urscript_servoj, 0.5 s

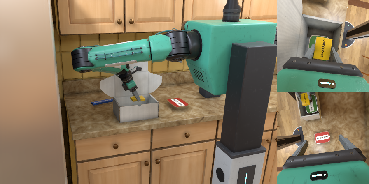R joints 77 25 -71 104 87 -86 -14, 545 13 317, 0 35 -94, 100 1 0, 110. L joints 63 73 -88 116 95 -55 -56, 452 298 122, -1 -44 -90, -100 2 1, 54. Torso joints 841. Base. Camera -1007 783 710, 89 -30 -34, -32 -95 1
servoj([1.3520, 0.4364, -1.2392, 1.8123, 1.5110, -1.5012, -0.2485]) # right
rq_move(0) # right
servoj([1.0931, 1.2732, -1.5301, 2.0219, 1.6505, -0.9680, -0.9727]) # left
rq_move(129) # left
set_torso([0.841])
set_base([0.000, 0.000, 0.0000])

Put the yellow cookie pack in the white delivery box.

servoj([1.3507, 0.4365, -1.2400, 1.8139, 1.5095, -1.4999, -0.2475]) # right
servoj([1.0007, 1.1354, -1.5623, 1.9250, 1.5362, -0.8660, -0.9096]) # left
rq_move(135) # left
set_torso([0.842])
set_base([0.000, 0.000, -0.0005])
